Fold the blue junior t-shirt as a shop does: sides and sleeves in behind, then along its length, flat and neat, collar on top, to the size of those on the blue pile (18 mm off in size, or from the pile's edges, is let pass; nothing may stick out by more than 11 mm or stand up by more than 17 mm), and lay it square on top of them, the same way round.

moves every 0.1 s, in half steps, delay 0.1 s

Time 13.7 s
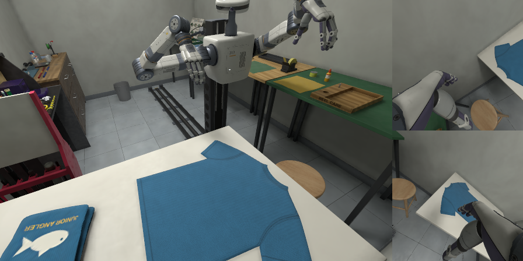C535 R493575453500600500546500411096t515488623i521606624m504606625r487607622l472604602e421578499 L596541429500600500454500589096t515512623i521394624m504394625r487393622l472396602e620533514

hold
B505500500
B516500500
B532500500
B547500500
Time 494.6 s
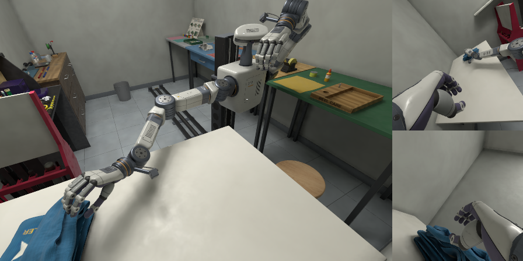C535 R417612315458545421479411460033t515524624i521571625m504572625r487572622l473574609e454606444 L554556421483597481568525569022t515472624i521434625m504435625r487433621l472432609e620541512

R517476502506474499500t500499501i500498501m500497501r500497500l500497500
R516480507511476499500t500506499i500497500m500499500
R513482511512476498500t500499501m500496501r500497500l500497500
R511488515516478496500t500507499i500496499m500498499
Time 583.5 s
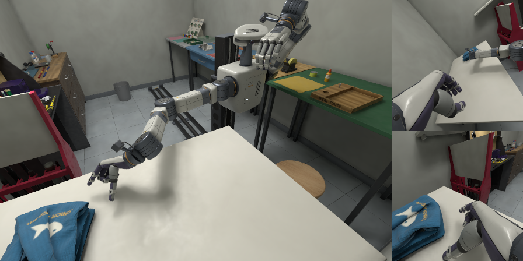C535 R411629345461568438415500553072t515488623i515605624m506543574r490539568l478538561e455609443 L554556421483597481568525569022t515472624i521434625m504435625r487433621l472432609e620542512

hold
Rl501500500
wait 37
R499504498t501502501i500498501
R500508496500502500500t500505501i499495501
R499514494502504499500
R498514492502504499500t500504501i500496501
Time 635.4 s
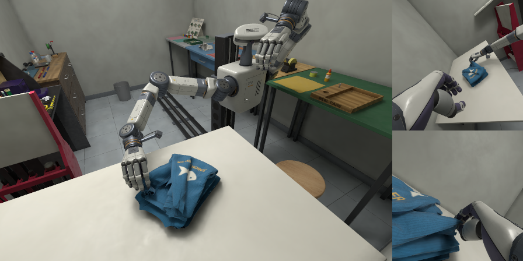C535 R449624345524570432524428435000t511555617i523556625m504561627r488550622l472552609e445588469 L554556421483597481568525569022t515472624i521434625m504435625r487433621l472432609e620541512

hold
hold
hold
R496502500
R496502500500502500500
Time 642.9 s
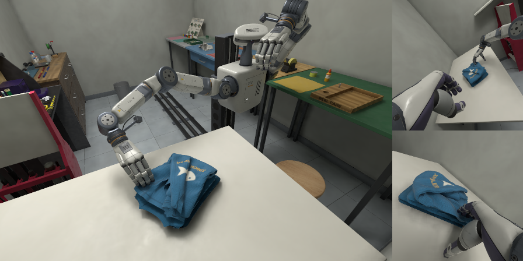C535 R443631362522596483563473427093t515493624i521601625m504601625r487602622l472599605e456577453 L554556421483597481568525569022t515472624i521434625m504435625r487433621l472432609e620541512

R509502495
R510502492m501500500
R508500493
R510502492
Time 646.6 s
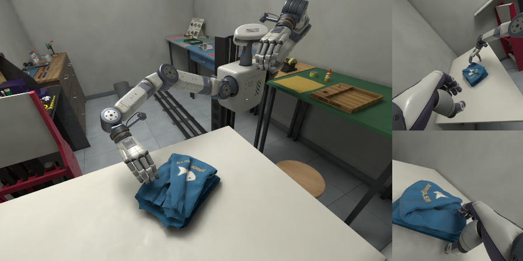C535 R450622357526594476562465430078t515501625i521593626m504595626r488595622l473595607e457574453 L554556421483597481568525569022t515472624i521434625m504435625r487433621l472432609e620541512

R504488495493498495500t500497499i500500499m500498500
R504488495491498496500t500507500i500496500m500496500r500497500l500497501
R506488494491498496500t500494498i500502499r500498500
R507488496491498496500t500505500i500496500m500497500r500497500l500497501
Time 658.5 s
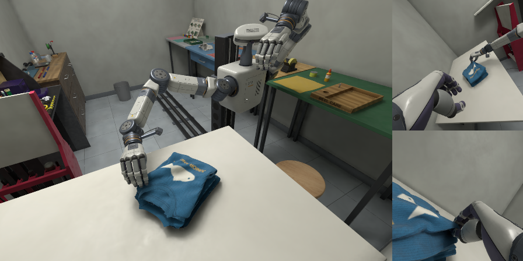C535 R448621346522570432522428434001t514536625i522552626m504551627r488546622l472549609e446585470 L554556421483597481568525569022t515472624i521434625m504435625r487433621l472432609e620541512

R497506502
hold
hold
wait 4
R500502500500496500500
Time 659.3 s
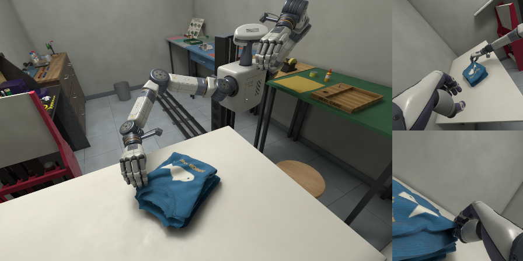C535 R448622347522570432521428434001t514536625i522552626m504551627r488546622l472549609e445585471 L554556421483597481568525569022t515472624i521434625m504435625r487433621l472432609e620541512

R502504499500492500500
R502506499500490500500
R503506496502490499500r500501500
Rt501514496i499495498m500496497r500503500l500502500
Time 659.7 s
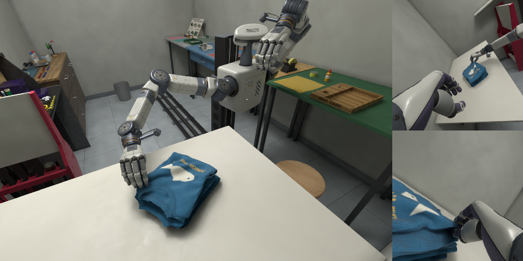C535 R448623346525570433525428435001t514536625i522552626m504551627r488546622l472549609e446585470 L554556421483597481568525569022t515472624i521434625m504435625r487433621l472432609e620541512

R501498497500496500500t501506498i499501499m500502498r499508500l500507500
R501496497t501500499i499506500m500508499r500510500l500514501
R501496497t501500499i499504499m500505498l500509500
R501496497t501495499i500508499m500508498r500509500l500506499
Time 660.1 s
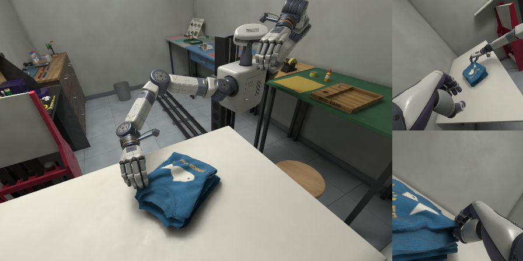C535 R448623346527570434526428435004t515537625i521556626m504556626r487555622l472559610e446585468 L554556421483597481568525569022t515472624i521434625m504435625r487433621l472432609e620541512

R501496497i500505500m500505500l501503499
R501496497t500494500i500506500m500506500r500506500l501505500
R501496497t500494501i500505501m500505501r500506500l500507500
R501496497l500505500
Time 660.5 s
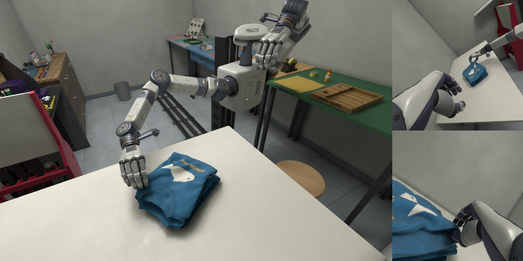C535 R449622345527570434526428435016t515532624i521563625m504563625r487563622l473564609e447585467 L554556421483597481568525569022t515472624i521434625m504435625r487433621l472432609e620541512

R501496497t500496500i500503500m500503500r500504500l500504500
R498496501500498500500m500502500
R495496507500496500500t500497500i500503500m500503500r500503500l500503500
R492496514500494500500
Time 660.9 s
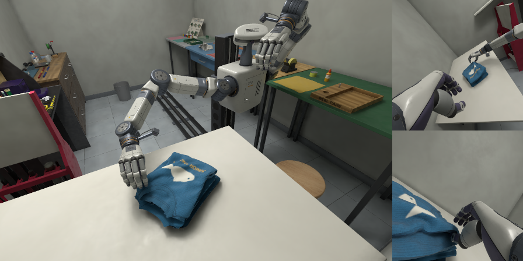C535 R449621345527570434527428436025t515527624i521566625m504567625r487567622l473569609e447585467 L554556421483597481568525569022t515472624i521434625m504435625r487433621l472432609e620541512

R490496515500494500500t500497500i500503500m500503500r500503500l500503500
R489496517500492500500
R488496520500492500500t500497500i500503500m500503500r500502500l500503500
R489498522500490500500i500502500m500502500l500502500
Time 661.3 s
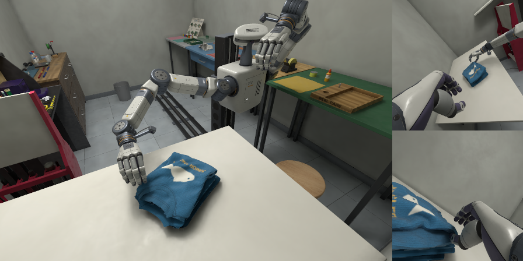C535 R447621348530570435529428437031t515524624i521569625m504570625r487570622l472572609e447584468 L554556421483597481568525569022t515472624i521434625m504435625r487433621l472432609e620541512

R488496523500490500500t500498500i500502500m500502500r500502500l500502500
R489496522500490500500
R489496522500492500500t500498500i500502500m500501500r500502500l500501500
R490498519500492500500i500501500l500501500
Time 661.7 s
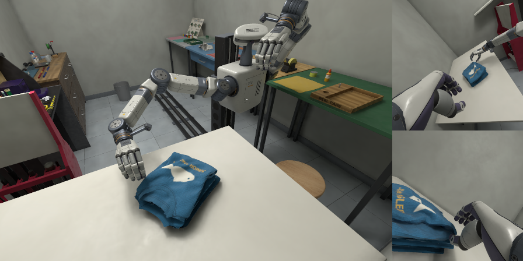C535 R445620353534570437533428439035t515522624i521572625m504572625r487572622l472574609e447584468 L554556421483597481568525569022t515472624i521434625m504435625r487433621l472432609e620541512

R490500519500492500500i500501500m500501500l500501500
R494500517500492500500
R494500515500494500500
hold
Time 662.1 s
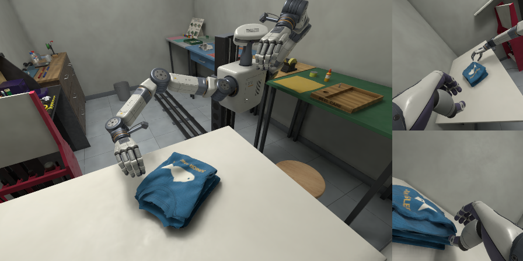C535 R444620356537570439536428441037t515521625i521573625m504573626r487573622l472575609e446584469 L554556421483597481568525569022t515472624i521434625m504435625r487433621l472432609e620541512

hold
R500500500
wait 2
R503500501500496500500
R504502500502490499500
R508502498502486499500
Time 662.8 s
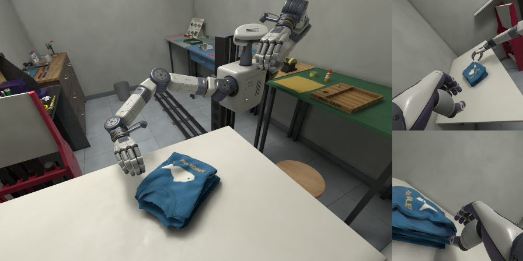C535 R444620357539570440538428442037t515521625i521573625m504573626r487573622l472575609e447584468 L554556421483597481568525569022t515472624i521434625m504435625r487433621l472432609e620541512

R509502495500486500500
R510500497500486500500
R511502499500486500500
R511500499500486500500
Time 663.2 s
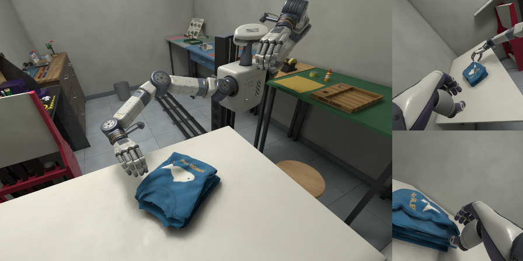C535 R445620357544570444543428445037t515521625i521573625m504573626r487573622l472575609e447586465 L554556421483597481568525569022t515472624i521434625m504435625r487433621l472432609e620541512

R512502498500484500500
R514502497500484500500
R516502496500484500500
R516502496500486500500
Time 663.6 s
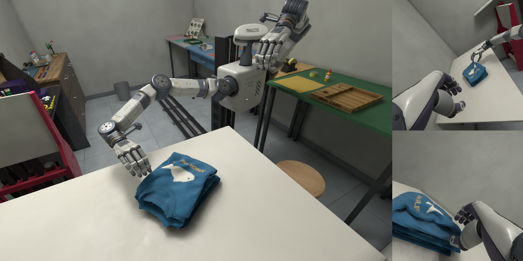C535 R448620356550570448548428449037t515521625i521573625m504573626r487573622l472575609e448589460 L554556421483597481568525569022t515472624i521434625m504435625r487433621l472432609e620541512

R519500496500486500500
R519500496500486500500
R522500495500486500500
R523502492500486500500
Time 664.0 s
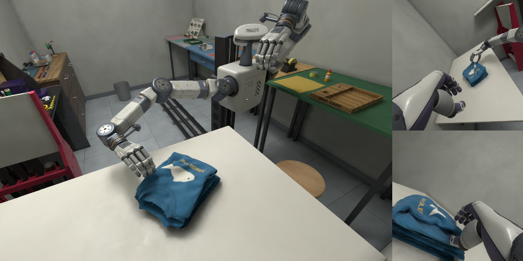C535 R452620356555570454553428455037t515521625i521573625m504573626r487573622l472575609e450592455 L554556421483597481568525569022t515472624i521434625m504435625r487433621l472432609e620541512

R523502492500488500500
R522502495500488500500
R524500498500488500500
R522498499500488500500
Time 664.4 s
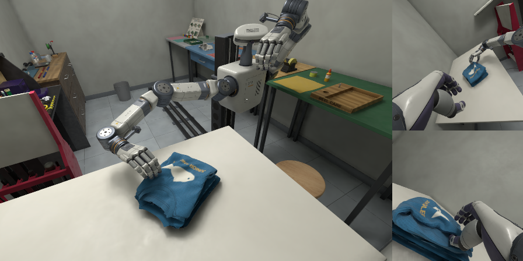C535 R456621355558570458556428459037t515521625i521573625m504573626r487573622l472575609e451594452 L554556421483597481568525569022t515472624i521434625m504435625r487433621l472432609e620541512

R520498503500488500500
R519500505500486500500
R518498508500486500500
R518498508500488500500
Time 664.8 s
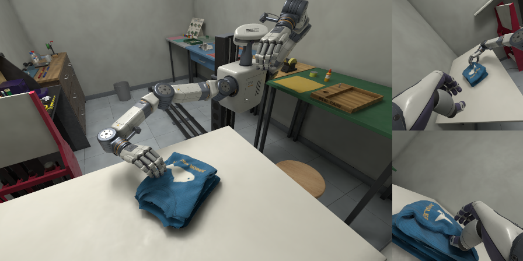C535 R460620356561570463560429464037t515521625i521573625m504573626r487573622l472575609e452595449 L554556421483597481568525569022t515472624i521434625m504435625r487433621l472432609e620541512

R518496508500490500500
R518496508500490500500
R517496509
R516498512502494499500
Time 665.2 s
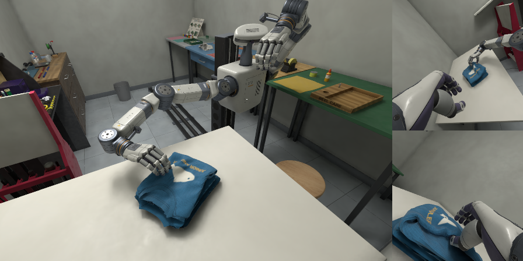C535 R463620357563570467562429468037t515521625i521573625m504573626r487573622l472575609e453596449 L554556421483597481568525569022t515472624i521434625m504435625r487433621l472432609e620541512

R516498512
R516496512
R512496509500498500500
R508498507
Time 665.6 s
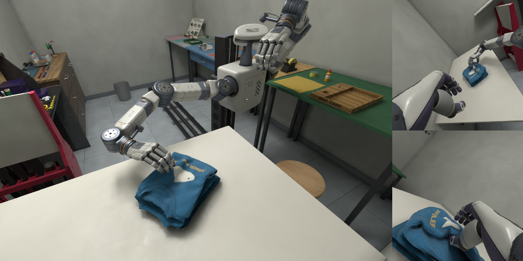C535 R466619360564570469563429468037t515521625i521573625m504573626r487573622l472575609e452593451 L554556421483597481568525569022t515472624i521434625m504435625r487433621l472432609e620541512

hold
hold
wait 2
R498502501t500503500i500499500m500499500r500494500l500494500
Rt501507499i500497500m500498500
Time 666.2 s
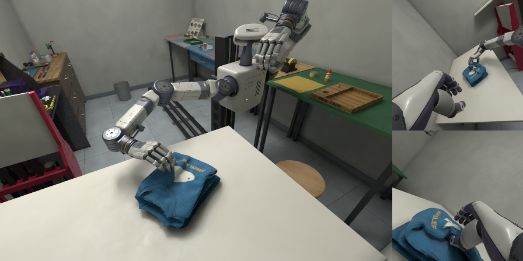C535 R467619360564570469563429469037t515521625i521573625m504573626r487573622l472575609e452592452 L554556421483597481568525569022t515472624i521434625m504435625r487433621l472432609e620541512

R497504502t500505500i500495500m500495500r500496500l500496500
R497504502t500504499i500498499m500498499r500497500l500497500
R497504502t500503500i500496500m500495500r500497500
R497504502i500498500m500499500r500496500l500496500
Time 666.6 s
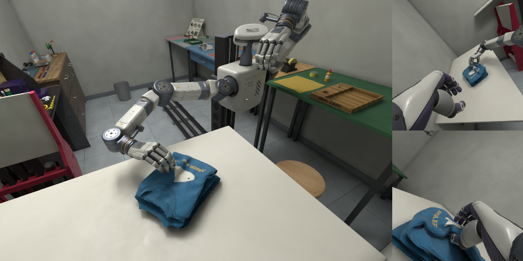C535 R466620361564570469563429469028t515527624i521569625m504569625r487567622l472569609e451593452 L554556421483597481568525569022t515472624i521434625m504435625r487433621l472432609e620541512

R497504502t500506499i500496500m500498500
R497504502t500503500i500495500m500495500r500495500l500495500
R497504502t500503500
R497504502i500496500m500494500r500494500l500495500
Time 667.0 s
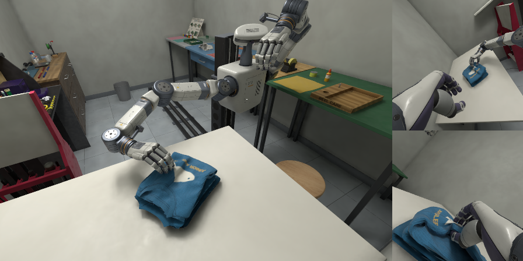C535 R466620361564570469563429469019t515531624i521564625m504565625r487562622l472564609e451593452 L554556421483597481568525569022t515472624i521434625m504435625r487433621l472432609e620541512

R497504502t500502501i500495500m500495500l501496500
R497504502t500503500m500495500r500494500l501494500
R497504502t500504500i500495500m500495500r500494500l500494500
R497504502t500505500i500495500m500495500r500494500l500495500
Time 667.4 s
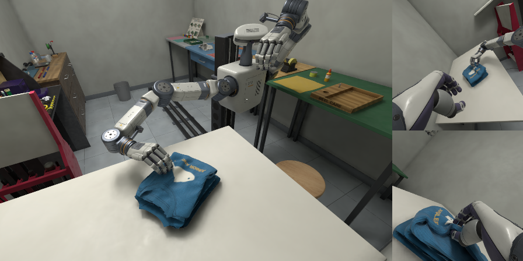C535 R465621361564570469563429469011t515533624i521559625m504559626r487556622l473558609e451593452 L554556421483597481568525569022t515472624i521434625m504435625r487433621l472432609e620541512

Ri500495500m500495500r500494500l500495500
R498502501t500505500i500495500m500494500r500494499l500494500
Rt500506500i500494500m500494500l500494500
Rt500507499i500493499m500494499
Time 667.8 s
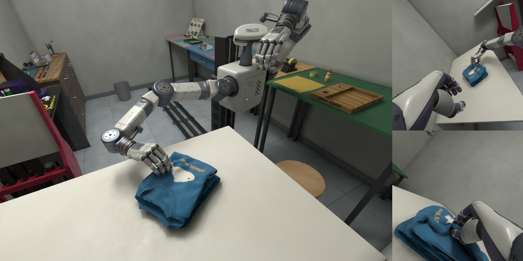C535 R465622361564570469563429469004t515535625i521555626m504554626r487549622l472552610e451593452 L554556421483597481568525569022t515472624i521434625m504435625r487433621l472432609e620541512

Rt500503499i500492498m500493499
Rt500509497i500494498m500496498
Rt501515496i499492498m501495498
Rt501520494i499491497m501495497
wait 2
R500496500500502500500
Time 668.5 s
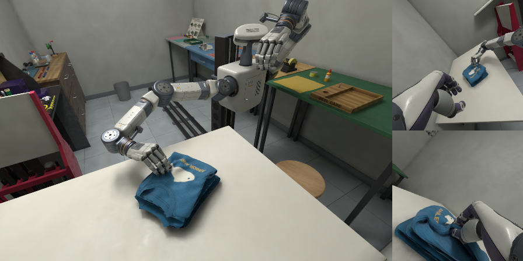C535 R465622361564570469563429469002t515535626i522552626m504551627r487548621l472549609e451593452 L554556421483597481568525569022t515472624i521434625m504435625r487433621l472432609e620541512

R498492501
R497488502500504500500
R497488502500504500500
R496492500500504500500
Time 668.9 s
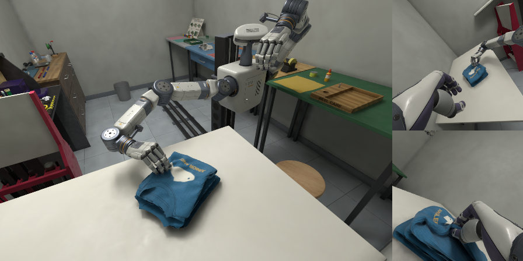C535 R464620362564570468562429468002t515535626i522552626m504551627r487548621l472549609e451592452 L554556421483597481568525569022t515472624i521434625m504435625r487433621l472432609e620541512

R494496501500504500500
R492498502500504500500
R491498505500506500500
R490498506
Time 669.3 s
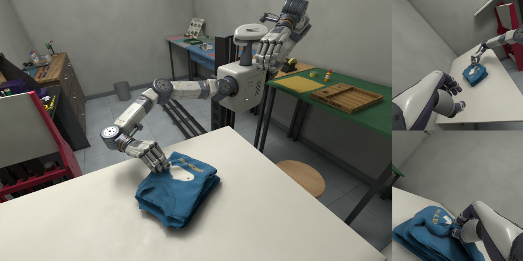C535 R463619362563570466561429466002t515535626i522552626m504551627r487548621l472549609e451591454 L554556421483597481568525569022t515472624i521434625m504435625r487433621l472432609e620541512

R490500506
R489500504500502500500
R490500503
R492500502498502501500
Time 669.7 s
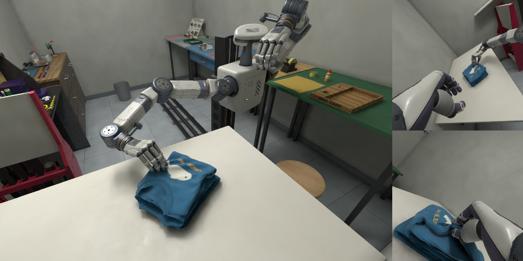C535 R461619363562570465561429465002t515535626i522552626m504551627r487548621l472549609e450590455 L554556421483597481568525569022t515472624i521434625m504435625r487433621l472432609e620541512

R497500502
hold
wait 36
R500504500500502500500
R502506499
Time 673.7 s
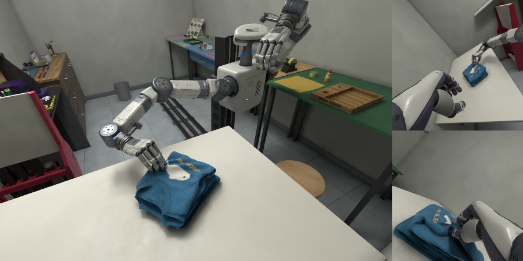C535 R461619363562570464561429465002t515535626i522552626m504551627r487548621l472549609e450590456 L554556421483597481568525569022t515472624i521434625m504435625r487433621l472432609e620541512

R502510499500504500500
R503510496500504500500
R501510497500504500500
R501508497
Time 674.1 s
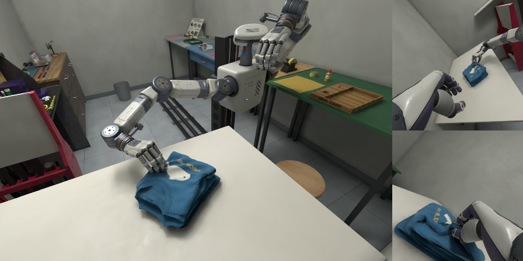C535 R461621363561570463560429464002t515535626i522552626m504551627r487548621l472549609e450590457 L554556421483597481568525569022t515472624i521434625m504435625r487433621l472432609e620541512

R502504499500502500500t501515496i499494498m500497498r500501500l500503500
R503500498t500508497i499500499m500502498r500506500l499506500
R503498498t500500498i499507499m500508498r500508500l499512501
R503496498t500502499i499505499m501504499r500507500l500507500
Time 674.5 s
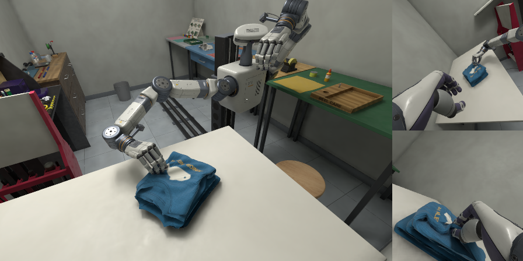C535 R461622362561570462559429463003t515535626i522552626m503553627r487550621l472551609e449590457 L554556421483597481568525569022t515472624i521434625m504435625r487433621l472432609e620541512

R503496498t500496499i500511498m501509499r500510500l501508500
R503496498i500509498m500505500r500507500l501506499
R503496498t500493500i500508500m500507500r500508500l500507500
Rt500494500m500505501r500506500l500507500
